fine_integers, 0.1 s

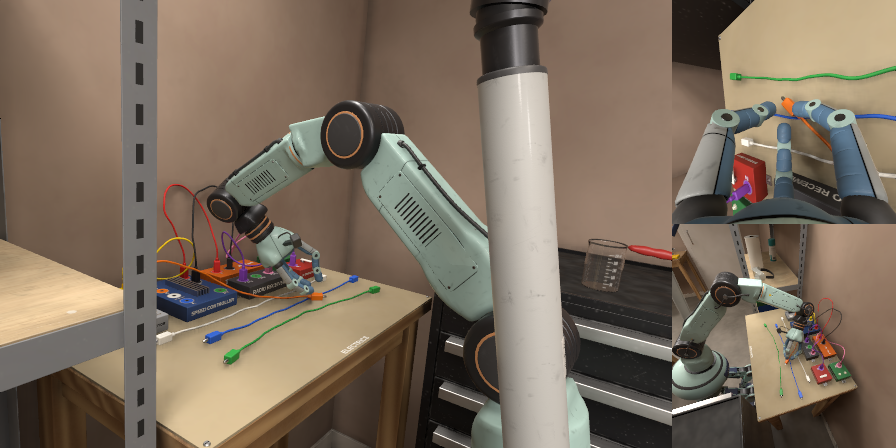R 433 -179 40, -49 -51 -71, 49 51 -71, 23, tips 0 -19 147, 17 10 147, -17 10 147. Base. Camera -112 595 356, 53 -83 -19, -83 -55 8
43281,-17932,4023,-9960,-24733,10213,2267,0,-1900,14683,1707,979,14654,-1663,983,14687,0,0,0

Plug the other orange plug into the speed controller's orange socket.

42185,-18739,3122,-10025,-24700,10194,2276,0,-1906,14682,1711,990,14650,-1724,1027,14693,-9,10,-1
